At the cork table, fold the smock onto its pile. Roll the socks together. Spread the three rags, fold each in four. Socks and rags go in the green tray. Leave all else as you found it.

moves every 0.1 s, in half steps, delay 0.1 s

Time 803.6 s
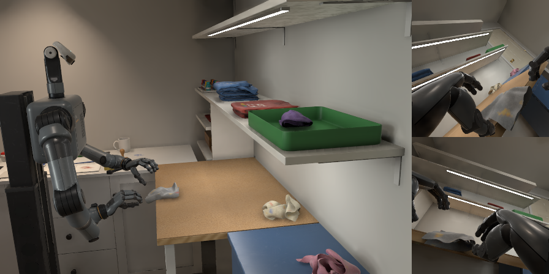C512 R417654637585531543540409488017t517530624i525563625m506563625r486564620e378615547 L424640679568561459448580531076t517500624i528407625m506407624r483407621e305600745

R500506494481490489500 L466548494488482475500
R500506496481488489500 L470550494488482475500
R500506498483490491500 L476548496490484477500
R500506498484492493500 L480542497493488481500
R500504500488494493500 L486532497495492488500
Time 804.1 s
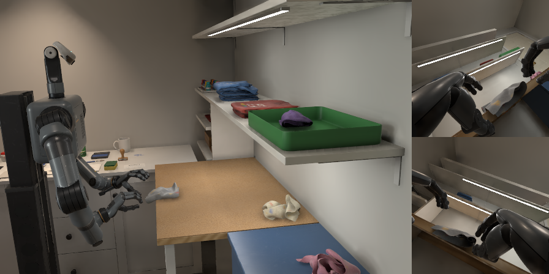C512 R417656636584531544531405508017t517530624i525563625m506563625r486564620e382611545 L416652679586538466464592513076t517500624i528407624m506407624r483407621e304607737

R502502500492496495500 L490524497497494492500
L494512498
L498504500500498498500
hold
hold
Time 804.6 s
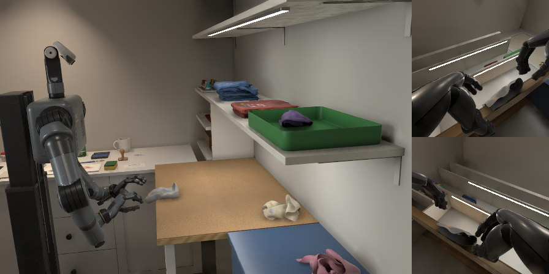C512 R418657636584531545527405515017t517530624i525563625m506563625r486564620e383610544 L414657678590530470471595509076t517500624i528407624m506407624r483407621e306611733

L502498500
hold
Rt500498500i500503500m500503500r500503500
R500500502t500492500i501508500m500509500r499508500 L502500496
R502500504t500487500i501513500m500513500r499513500 L503500492
